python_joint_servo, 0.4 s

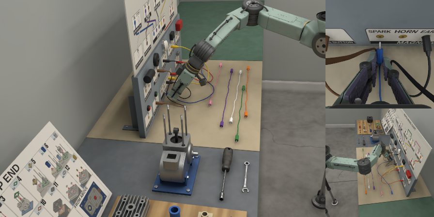R joints 33 102 -97 102 67 -69 77, 849 150 42, 56 0 -83, -1 -100 0, 11. Torso joints 611. Base. Camera 513 1501 812, 24 -82 -52, -97 -23 -8
arm.servo_j([0.579, 1.780, -1.701, 1.779, 1.167, -1.211, 1.336])
arm.gripper.move(0.011)
torso.move(0.611)
base.move(0.000, 0.000, 0.000)

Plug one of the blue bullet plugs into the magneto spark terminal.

arm.servo_j([0.564, 1.769, -1.700, 1.730, 1.170, -1.203, 1.302])
arm.gripper.move(0.000)
